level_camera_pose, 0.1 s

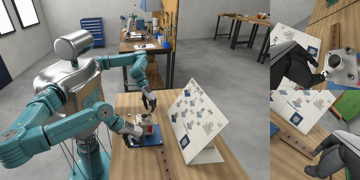R -31 552 480, 0 100 0, 100 0 -5, 16, tips 15 25 124, 15 69 125, 6 43 74. L 51 568 747, 0 100 0, -67 0 74, 12, tips 15 -28 124, 15 -66 125, 6 -43 70. Base. Camera 740, -3 51 86, 100 5 0
R492638370500600500600500495016t500500500i500500500m500500500 L513642437500600500433500574012t500500500i500500500m500500500 B500500500

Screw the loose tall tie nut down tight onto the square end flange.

Ri500499500 L513642437500600500426500567016t500503501i500497500m500500502
